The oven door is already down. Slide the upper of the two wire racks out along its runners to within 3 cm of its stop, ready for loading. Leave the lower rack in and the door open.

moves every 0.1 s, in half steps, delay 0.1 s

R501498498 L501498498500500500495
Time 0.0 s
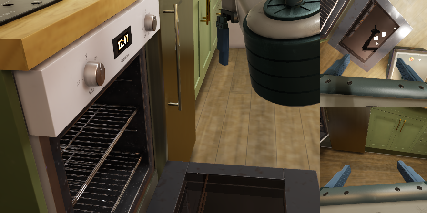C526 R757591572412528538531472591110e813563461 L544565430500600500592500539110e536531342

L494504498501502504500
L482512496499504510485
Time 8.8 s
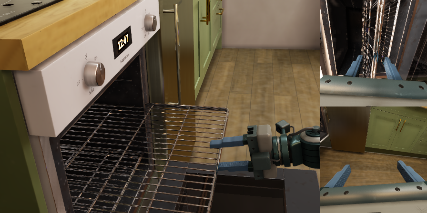C526 R758591572412528538531472591110e813563461 L525620425405520524520598495050e604591327

L498500499
L508498496
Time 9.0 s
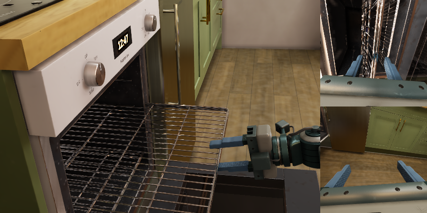C526 R758591572412528538531472591110e813563461 L525620425405521524520598495050e604591327

L524494491
L551488485
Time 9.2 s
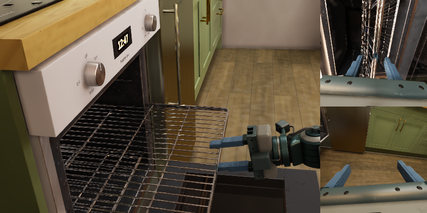C526 R757591572412528538531472591110e813563461 L526620425405521524520598495050e604591327

L577480479
L592478476
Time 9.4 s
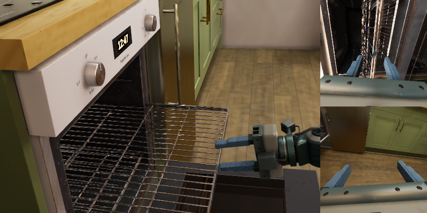C526 R757591572412528538531472591110e813563461 L530619424405521524520598495050e606591326

L591478473
L575482478
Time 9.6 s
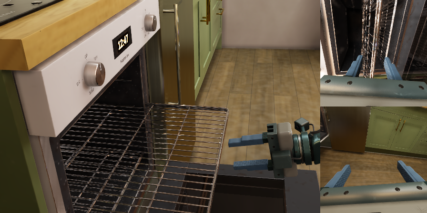C526 R757591572412528538531472591110e813563461 L537618422405521524521598495050e612592323

L554486484
L533490490
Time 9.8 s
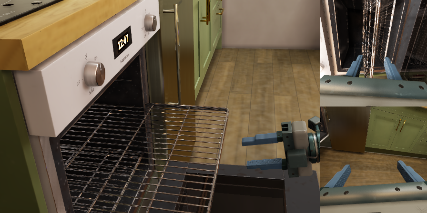C526 R758591572412528538531472591110e813563461 L543616420405521524520598495050e620592321

hold
hold
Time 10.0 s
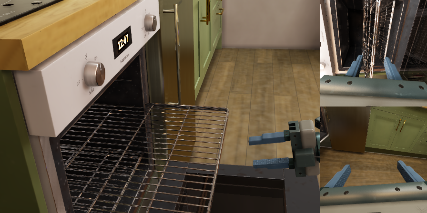C526 R758591572412528538531472591110e813563461 L546616420405521524520598495050e623592321

hold
hold
